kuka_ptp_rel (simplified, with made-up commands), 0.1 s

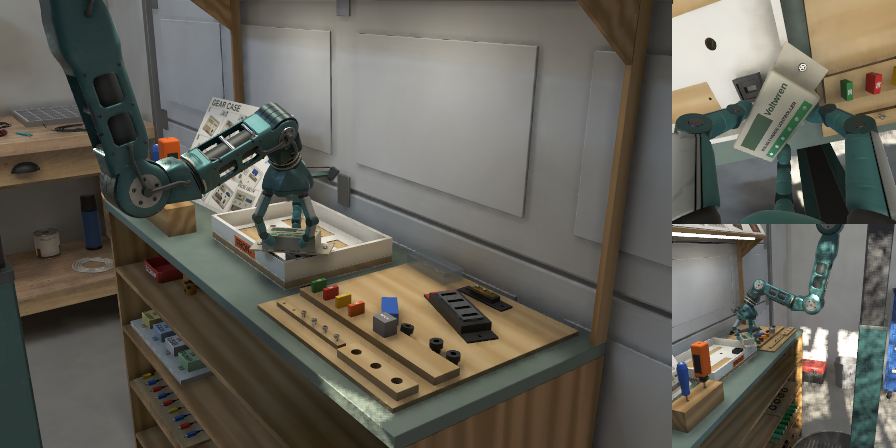R joints 0 5 107 26 -81 140, 452 50 940, 0 0 -100, -73 -68 0, 64, tips 0 -49 153, 31 18 151, -31 18 151. Torso joints 810. Base. Camera -194 -1018 1389, 55 77 -32, 81 -58 -1

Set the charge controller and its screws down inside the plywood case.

PTP_REL {A1 0.22, A2 0.70, A3 0.12, A4 2.67, A5 -2.04, A6 -4.45}
GRIP(48.3)
SET_index({index_x 0.5, index_y -1.0, index_z 0.0})
SET_middle({middle_x -1.0, middle_y -1.0, middle_z 0.0})
